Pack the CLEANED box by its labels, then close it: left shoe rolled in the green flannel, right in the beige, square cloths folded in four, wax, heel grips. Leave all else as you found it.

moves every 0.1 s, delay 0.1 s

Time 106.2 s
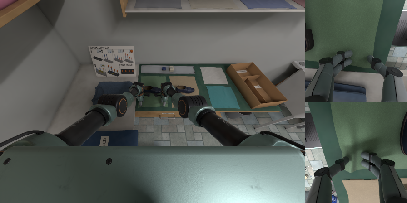C560 R525700365500600504500496600027t500475646i512518646m488519646e543595300 L475700365500600504501504400035t500535646i512484646m488482647e459594301 E500560

R500501503503499500500t500505500i500496500m500496500 L500502503t500499500i500505500m500505500
R500502503i500496500m500496500 L499503503503500500500t500499500i500505500m500505500
R500502503503500500500t500507499i500496500m500496500 L499503504503500500500t500499500i500505500m500505500
R501502504i500496500m500496500 L500503504503500500500t500499500i500505500m500505500
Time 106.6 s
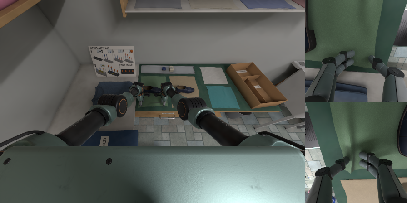C560 R525700366500600506500494600021t500476646i512514646m488514646e543597299 L475699366500600506500506400032t500539646i512490647m488488647e459594301 E500560

R501502503502500500500t500507499i500496500m500496500 L500503504503500500500t500499500i500505500m500505500e500499501
R501502503i500496500m500496500 Lt500499500i500505500m500506500e500499501
R501502502502500500500i500495500m500495500 Lt500499500i500505500m500506500
Rt500506499i500495500m500495500 Lt500499500i500505500m500506500
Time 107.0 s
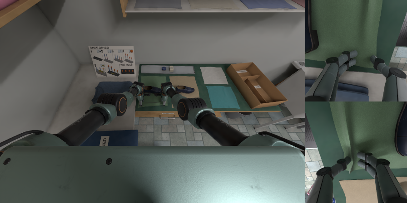C560 R525700367500600508500492600014t500479646i512509646m488510646e543597299 L476699367500600507500507400031t500543645i512496647m488494647e459593302 E500560

Rt500506499i500495500m500495500 Li500501499m500501499
Ri500495500m500495500 Lt500487499i500507496m500507496
R501502500t500506500i500495500m500495500 Lt500496500i500501500m500503500
Ri500496500m500495500 Li500500501m500501500
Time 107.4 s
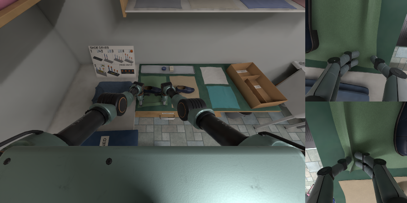C560 R525700367500600508500492600006t500481646i512504647m488504647e543598298 L476699367500600507500507400025t500542645i512501645m488500645e459593302 E500560

Rt500506500i500497500 Lt500486498i500506497m500506497
Rt500507499 Lt500497500i500499500m500501500
Rt500508499 Lt500487499i500506497m500506497
R501503501t500508499 Lt500478496i500511494m500511494
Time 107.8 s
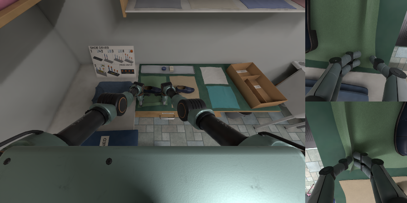C560 R525700367500600508500492600001t500483647i512500647m488501647e543598298 L476700367500600507500507400021t500541645i512503644m488503645e459593302 E500560

Rt500508499 Lt500492500i500501500m500501500
Rt500509499 Lt500486498i500505498m500505498
Lt500500502i500491505m500491505
Rt500510498 Lm500492504
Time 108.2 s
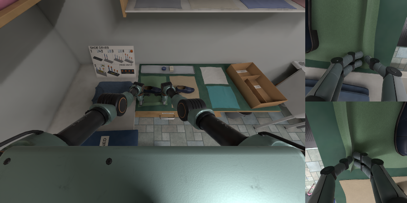C560 R525699367500600508500492600000t500484648i512500647m488501647e543598298 L476700367500600508500508400002t500527643i512508642m488508642e459593302 E500560

L500502501t500496500i500498501m500498501
Rt500515494i500492496m500492496 Lt500485496i500509495m500509495
Rt500524488i500486492m500485492 Lt500500501i500499501m500499501
Rt500530483i500480489m500479488 Lt500492499i500503499m500503499e500511491
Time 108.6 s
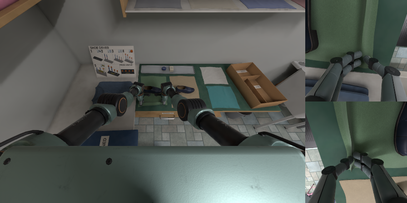C560 R525700367500600508500492600000t500486647i512500647m488501647e543598298 L476700367500600508500508400000t500522643i512507643m488508643e459593302 E500560

Ri500481489 L500499500t500486496i500507496m500507496
Lt500479492i500513492m500513492
L500498499t500500501i500497502m500497502
L500498500t500493498i500502499m500502499
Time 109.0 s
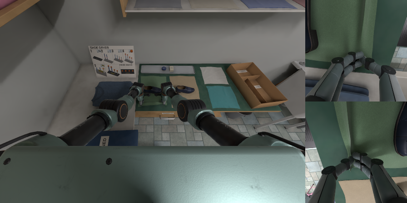C560 R525700367500600508500492600000t500488646i512499646m488500646e543598297 L475700367500600509500509400000t500515642i512509642m488509642e459599297 E500560

Lt500502503i500491504m500491504
Lt500501502
Lt500500502
Lt500498501
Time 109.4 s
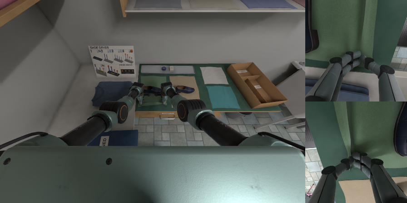C560 R525700367500600508500492600000t500488646i512499646m488500646e543598297 L475700367500600509500509400000t500516644i512502646m488502646e459600296 E500560

Lt500497501
Lt500496500
Lt500495500
Lt500495500
Lt500498500i500501500m500501500
